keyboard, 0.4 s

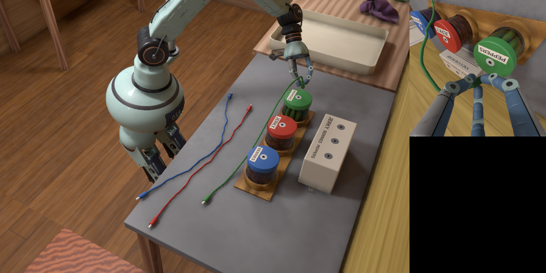R 364 923 1197, 17 69 -70, 79 33 51, 13, tips 0 -13 152, 13 7 146, -14 9 148. Base. Camera 1106, 0 71 70, 100 0 0

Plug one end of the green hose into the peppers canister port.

> f10 s1 k1 x13
